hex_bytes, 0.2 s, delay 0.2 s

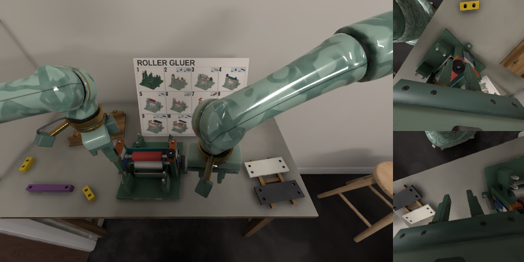R 38 404 192, 0 100 1, -100 0 7, 35. L -235 382 255, 0 100 0, -50 0 86, 25. Base. Head 0 49. Camera 535, 0 75 66, 100 0 0

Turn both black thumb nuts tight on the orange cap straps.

7E882373F7F67FC3B8AF2800800800800800800FDF800800800800800
